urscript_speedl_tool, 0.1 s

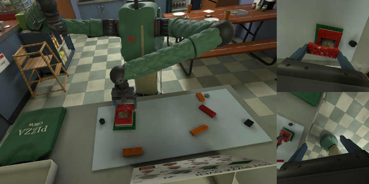R -451 331 817, 0 100 0, -73 0 68, 110. L -115 594 554, 0 100 0, -100 0 5, 94. Base. Camera 715, -5 66 75, 100 8 0

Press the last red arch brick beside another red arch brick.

speedl(in_tool([0.000, 0.000, 0.000, 0.00, 0.00, 0.00]), a=5) # right
rq_move(0) # right
speedl(in_tool([0.027, 0.040, 0.030, 0.00, 0.00, 0.00]), a=5) # left
rq_move(59) # left
set_base([0.000, 0.000, 0.00])
